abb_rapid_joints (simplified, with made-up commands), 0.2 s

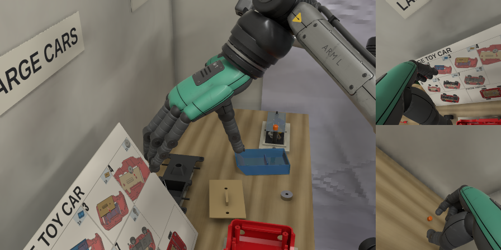R joints -32 51 52 92 62 -58 -8, 341 -676 108, 5 -7 -100, 93 -35 7, 18, tips 15 24 124, 15 70 126, 6 43 74, -10 41 66, -21 39 59. L joints 100 22 -74 99 61 -97 71, 510 -10 339, 0 0 -100, -100 0 0, 96, tips 15 12 123, 21 -106 124, 4 -106 125, -13 -107 122, -28 -104 102. Torso joints 281. Base. Camera 585 465 654, -12 -86 -50, -99 15 -3
T_ROB_R: MoveAbsJ [-31.5,51.3,52.5,92.5,62.5,-57.9,-8.5], v10, fine, tool0;
T_ROB_R: g_MoveTo 17.6;
T_ROB_R: Set_thumb [15.5,24.0,124.5];
T_ROB_R: Set_index [14.8,69.9,126.0];
T_ROB_R: Set_middle [6.5,43.4,74.1];
T_ROB_R: Set_ring [-10.1,40.7,65.6];
T_ROB_R: Set_little [-21.1,39.2,59.4];
T_ROB_L: MoveAbsJ [99.9,22.2,-73.7,98.9,61.0,-96.9,70.7], v10, fine, tool0;
T_ROB_L: g_MoveTo 96.0;
T_ROB_L: Set_thumb [15.1,12.0,123.1];
T_ROB_L: Set_index [21.1,-105.7,124.2];
T_ROB_L: Set_middle [4.0,-106.2,125.3];
T_ROB_L: Set_ring [-12.5,-106.9,121.6];
T_ROB_L: Set_little [-28.1,-104.4,102.2];
Set_torso [281.0];
Set_base [0.0,0.0,0.0];

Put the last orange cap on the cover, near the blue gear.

T_ROB_R: MoveAbsJ [-28.6,53.8,49.0,89.9,56.4,-58.5,4.0], v80, fine, tool0;
T_ROB_R: g_MoveTo 17.5;
T_ROB_R: Set_thumb [15.6,24.0,124.5];
T_ROB_R: Set_index [14.6,69.6,125.9];
T_ROB_R: Set_middle [6.4,43.3,74.2];
T_ROB_R: Set_ring [-10.1,40.7,64.8];
T_ROB_R: Set_little [-21.6,39.1,59.5];
